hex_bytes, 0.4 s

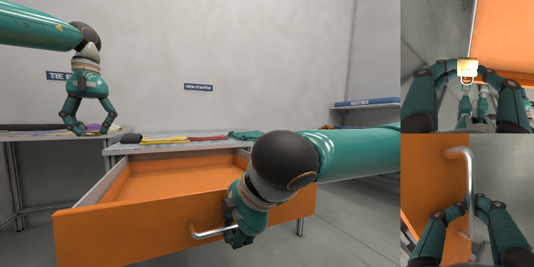R 65 246 286, -16 84 51, 25 54 -81, 0, tips 0 0 143, 12 3 145, -12 3 145. L -298 26 368, 1 100 0, 94 -1 35, 34, tips 0 26 145, 12 -25 146, -12 -25 146. Base. Head -17 6. Camera 294, 0 10 100, 100 0 0

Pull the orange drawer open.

800800800800800800FFF8008008008008008008007F3800800800800800800800D9D8008008008008008008008008007B7800800800800
